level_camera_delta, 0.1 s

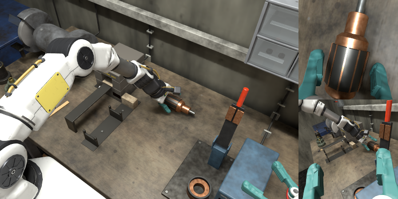R 233 511 243, -51 7 86, 86 3 51, 72. L 90 766 674, 59 80 14, -50 50 -71, 63. Camera 813, 0 75 67, 100 0 0

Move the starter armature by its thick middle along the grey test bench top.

R499500500500500500500 L503510505500500500500
